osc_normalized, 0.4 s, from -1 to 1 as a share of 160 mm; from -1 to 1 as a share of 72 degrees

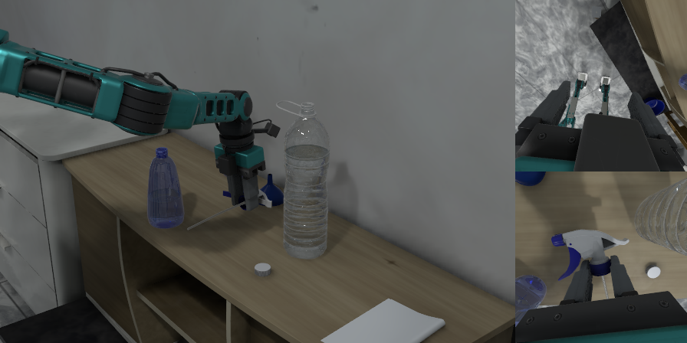R 373 -630 92, 5 -9 -100, -58 -82 5, 31. L 473 -16 325, 0 0 -100, 0 -100 0, 94. Camera -956 -848 724, 91 13 -39, 14 -99 -1

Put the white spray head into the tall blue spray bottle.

[0.082, 0.140, 0.354, -0.061, -0.284, 0.122, 0.53, 0.000, 0.000, 0.000, 0.000, 0.000, 0.000, -1.00]
